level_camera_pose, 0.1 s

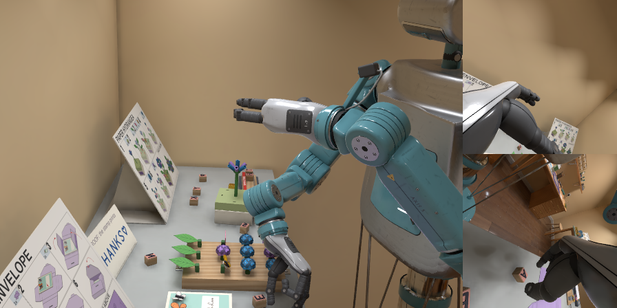R 134 636 916, -25 90 -36, 83 0 -56, 21, tips 15 22 124, 15 73 125, 6 44 74. L 84 207 861, -10 13 99, 99 -1 10, 96, tips 15 12 123, 21 -106 124, 4 -106 125. Base. Camera 705, 1 32 95, 100 -4 0
R533659479475590464583500444021t500500500i500500500m500500500 L521552465490513599599499510096t500500500i500500500m500500500 B500500500

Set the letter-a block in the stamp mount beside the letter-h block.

R534665477474589463582500443016t500504499i500496499m500500499
